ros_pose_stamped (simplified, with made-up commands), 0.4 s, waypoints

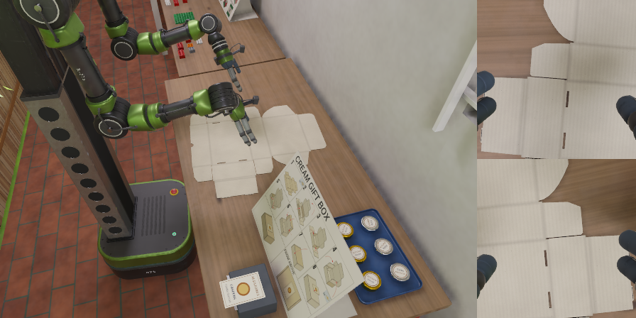R 539 -190 197, 37 0 -93, 0 -100 0, 100, tips 0 -59 146, 12 58 147, -12 58 147. L 536 111 197, 37 0 -93, 0 -100 0, 100, tips 0 59 145, 12 -58 146, -12 -58 146. Base. Camera 427 -1092 1052, 5 67 -74, 99 -12 -4
right_pose: {position: {x: 0.5389, y: -0.1896, z: 0.1966}, orientation: {x: 0.982, y: 0.000, z: 0.190, w: 0.000}}
right_gripper: {position: 0.0998}
right_thumb: {thumb_x: 0.0000, thumb_y: -0.0590, thumb_z: 0.1456}
right_index: {index_x: 0.0115, index_y: 0.0579, index_z: 0.1466}
right_middle: {middle_x: -0.0115, middle_y: 0.0579, middle_z: 0.1466}
left_pose: {position: {x: 0.5364, y: 0.1107, z: 0.1972}, orientation: {x: -0.982, y: -0.001, z: -0.190, w: 0.001}}
left_gripper: {position: 0.0995}
left_thumb: {thumb_x: 0.0000, thumb_y: 0.0591, thumb_z: 0.1454}
left_index: {index_x: 0.0115, index_y: -0.0576, index_z: 0.1465}
left_middle: {middle_x: -0.0115, middle_y: -0.0576, middle_z: 0.1465}
base: {forward: 0.0000, left: 0.0000, turn_left: 0.000}

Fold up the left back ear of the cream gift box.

right_pose: {position: {x: 0.5748, y: -0.1973, z: 0.0826}, orientation: {x: 0.996, y: 0.001, z: 0.058, w: -0.070}}
right_gripper: {position: 0.0995}
right_thumb: {thumb_x: 0.0000, thumb_y: -0.0587, thumb_z: 0.1455}
right_index: {index_x: 0.0115, index_y: 0.0580, index_z: 0.1465}
right_middle: {middle_x: -0.0115, middle_y: 0.0580, middle_z: 0.1465}
left_pose: {position: {x: 0.5720, y: 0.1187, z: 0.0830}, orientation: {x: -0.995, y: -0.006, z: -0.062, w: -0.075}}
left_gripper: {position: 0.0999}
left_thumb: {thumb_x: 0.0000, thumb_y: 0.0595, thumb_z: 0.1455}
left_index: {index_x: 0.0115, index_y: -0.0579, index_z: 0.1464}
left_middle: {middle_x: -0.0115, middle_y: -0.0579, middle_z: 0.1464}
base: {forward: 0.0000, left: -0.0001, turn_left: 0.000}
